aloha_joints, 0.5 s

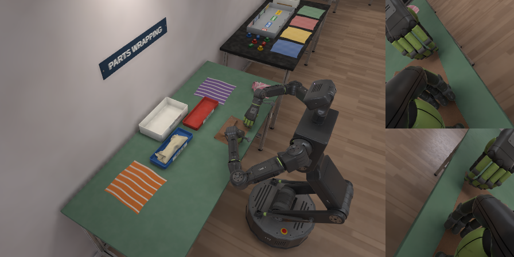R joints 61 49 -64 113 94 -68 -34, 394 -109 27, 0 0 -100, 0 100 0, 35, tips 15 22 124, 21 72 125, 4 72 125, -13 73 122, -27 74 109. L joints 60 44 -62 111 91 -71 -32, 399 86 29, 0 0 -100, 1 100 0, 35, tips 15 -22 124, 21 -72 125, 4 -72 126, -12 -72 121, -28 -75 109. Torso joints 342. Base. Camera 32 1225 1407, 37 -58 -73, -85 -52 -1
[1.040, 0.771, -1.078, 1.935, 1.589, -1.240, -0.563, 0.37, 0.015, -0.022, 0.124, 0.021, -0.072, 0.125, 0.004, -0.072, 0.126, -0.012, -0.072, 0.121, -0.028, -0.075, 0.109, 1.059, 0.863, -1.118, 1.972, 1.634, -1.191, -0.596, 0.37, 0.015, 0.022, 0.124, 0.021, 0.072, 0.125, 0.004, 0.072, 0.125, -0.013, 0.073, 0.122, -0.027, 0.074, 0.109, 0.342, 0.000, 0.000, 0.000]

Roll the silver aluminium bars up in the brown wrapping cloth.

[1.026, 0.779, -1.082, 1.938, 1.549, -1.211, -0.508, 0.37, 0.015, -0.021, 0.124, 0.021, -0.073, 0.125, 0.004, -0.072, 0.126, -0.012, -0.072, 0.121, -0.028, -0.075, 0.109, 1.051, 0.865, -1.125, 1.970, 1.588, -1.167, -0.536, 0.37, 0.015, 0.022, 0.124, 0.021, 0.072, 0.125, 0.004, 0.072, 0.125, -0.012, 0.073, 0.122, -0.028, 0.074, 0.110, 0.342, 0.000, 0.000, 0.000]
